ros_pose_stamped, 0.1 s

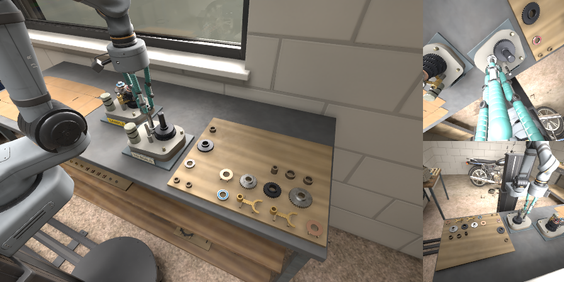R 446 -114 165, -1 0 -100, 10 -99 0, 28. Base. Camera 27 -577 557, 63 33 -70, 43 -90 -4
pose: {position: {x: 0.4457, y: -0.1136, z: 0.1645}, orientation: {x: 0.999, y: 0.052, z: -0.003, w: 0.000}}
gripper: {position: 0.0275}
base: {forward: 0.0000, left: 0.0000, turn_left: 0.000}

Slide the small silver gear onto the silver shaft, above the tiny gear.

pose: {position: {x: 0.4457, y: -0.1136, z: 0.1535}, orientation: {x: 0.999, y: 0.052, z: -0.002, w: 0.000}}
gripper: {position: 0.0184}
base: {forward: 0.0000, left: -0.0001, turn_left: 0.000}
